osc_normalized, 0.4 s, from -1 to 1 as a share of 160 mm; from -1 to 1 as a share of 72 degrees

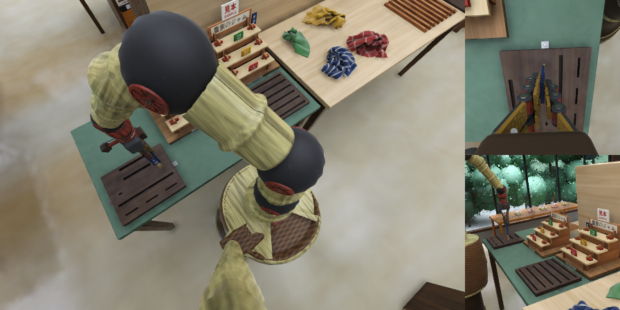R 456 281 165, -2 0 -100, -100 0 2, 5. Base. Camera 22 163 911, 30 -21 -93, -57 -82 0

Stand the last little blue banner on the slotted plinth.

[0.005, 0.000, 0.088, 0.000, 0.000, 0.000, 1.00, 0.000, 0.000, 0.000]
